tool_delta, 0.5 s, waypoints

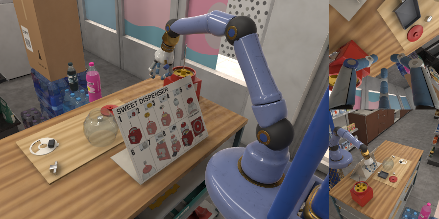R -4 545 1098, -24 96 18, -88 -29 37, 35, tips 0 -25 146, 22 12 146, -22 12 147. Base. Camera 766, 3 56 83, 100 -5 0

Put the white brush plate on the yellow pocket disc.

R499500500500500500499t500500500i500500500m500500500 B502532500
